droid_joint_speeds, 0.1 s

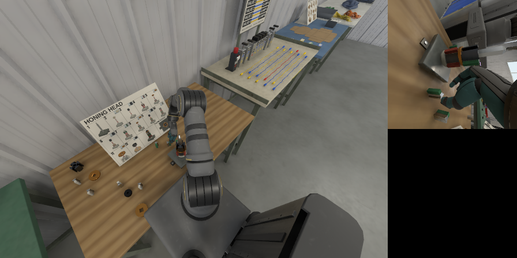R joints 40 57 14 80 10 85 165, 411 -124 67, 21 42 -88, -89 46 1, 17, tips 13 19 104, 13 60 105, 6 37 62. Torso joints 577. Base. Camera -8 105 762, 42 -43 -80, -72 -70 0

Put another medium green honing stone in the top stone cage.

[0.00, 0.02, 0.00, -0.02, 0.00, 0.00, -0.01, 0.79, 0.000, 0.000, 0.000, 0.000, 0.000, 0.000, 0.000, 0.000, 0.000, 0.000, 0.000, 0.000, 0.00]
